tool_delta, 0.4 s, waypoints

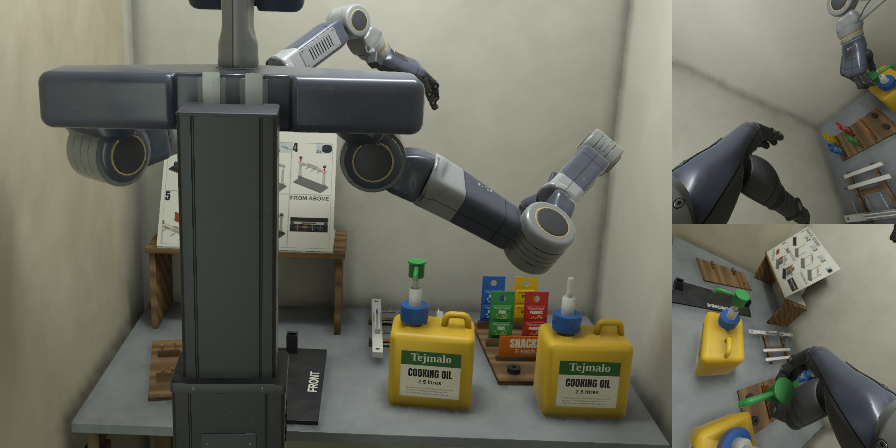R 414 519 1671, 5 100 6, -70 -1 72, 26, tips 16 25 125, 24 66 125, 6 66 125, -11 43 57, -22 41 52. L 158 277 1855, 9 93 36, -97 16 -17, 96, tips 15 12 123, 21 -106 124, 4 -106 125, -13 -107 122, -28 -104 102. Base. Camera 859, 1 28 96, 100 -2 0

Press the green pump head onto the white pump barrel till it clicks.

R477436503500507497486t500507499i500497499m500496498r500500500l501500501 L500500500 B499500500
